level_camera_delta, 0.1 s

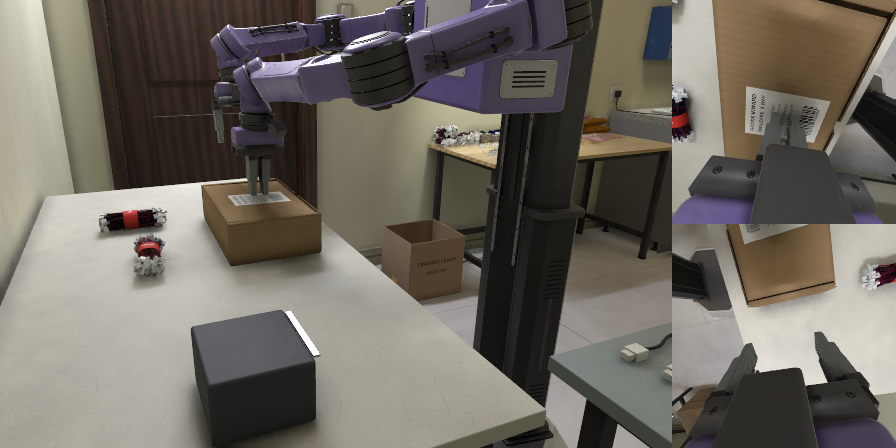R -225 207 1218, 9 97 -23, -93 1 -36, 84. L -157 279 1012, -3 100 -1, 92 3 40, 13. Base. Camera 379, 0 33 94, 100 0 0

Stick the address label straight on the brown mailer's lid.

R501499500500500500500 L501497499500500500540 B500500500
